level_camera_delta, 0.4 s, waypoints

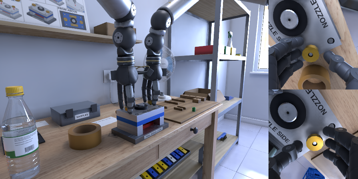R 72 142 633, -4 100 2, -20 -3 98, 38, tips 0 -28 145, 23 25 147, 0 28 147, -23 24 146. L -23 143 538, 3 99 10, 19 9 -98, 38, tips 0 27 145, 23 -25 146, 0 -28 147, -23 -25 146. Base. Camera 1017, 0 15 99, 100 2 0

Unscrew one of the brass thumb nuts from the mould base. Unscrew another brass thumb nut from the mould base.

R499493501502590495499t500500500i500501500m500498500r500502501 L500493503499589506498t500500500i500499500m500503500r500499500 B499500500
